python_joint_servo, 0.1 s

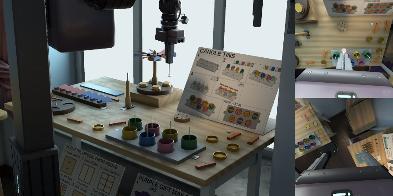R joints 0 138 -4 101 -74 46 106, 393 -473 494, 0 0 -100, 0 -100 0, 110. L joints 108 32 -115 107 -71 10 -4, 454 123 276, 0 0 -100, 22 -97 0, 2. Torso joints 897. Base. Camera -408 -1301 665, 45 84 -31, 88 -47 0
right.servo_j([-0.001, 2.400, -0.074, 1.763, -1.293, 0.796, 1.849])
right.gripper.move(0.110)
left.servo_j([1.876, 0.557, -2.007, 1.861, -1.236, 0.168, -0.068])
left.gripper.move(0.002)
torso.move(0.897)
base.move(0.000, 0.000, 0.000)

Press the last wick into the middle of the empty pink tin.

right.servo_j([0.000, 2.401, -0.074, 1.763, -1.293, 0.797, 1.848])
left.servo_j([1.829, 0.445, -2.002, 1.882, -1.195, 0.123, 0.065])
left.gripper.move(0.000)
